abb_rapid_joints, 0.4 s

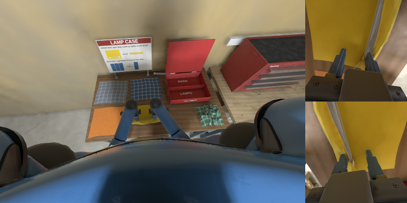R joints -28 -3 101 0 -99 -61, 378 -52 42, 0 1 -100, 100 0 0, 46. L joints -21 -5 104 0 -99 -69, 384 99 42, 0 0 -100, -100 0 0, 46. Torso joints 773. Base. Head -6 63. Camera 93 -6 859, 45 -5 -89, -10 -99 0
T_ROB_R: MoveAbsJ [-28.5,-2.6,101.4,0.5,-98.8,-61.5], vmax, fine, tool0;
T_ROB_R: g_MoveTo 45.8;
T_ROB_L: MoveAbsJ [-21.0,-5.0,103.9,0.1,-98.7,-68.9], vmax, fine, tool0;
T_ROB_L: g_MoveTo 46.4;
Set_torso [773.3];
Set_base [0.0,0.0,0.0];
Set_head [-5.8,62.9];

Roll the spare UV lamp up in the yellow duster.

T_ROB_R: MoveAbsJ [-27.5,-0.9,100.8,0.4,-99.9,-62.4], vmax, fine, tool0;
T_ROB_L: MoveAbsJ [-20.4,-3.6,104.0,0.1,-100.2,-69.5], vmax, fine, tool0;
Set_base [0.1,0.0,0.0];
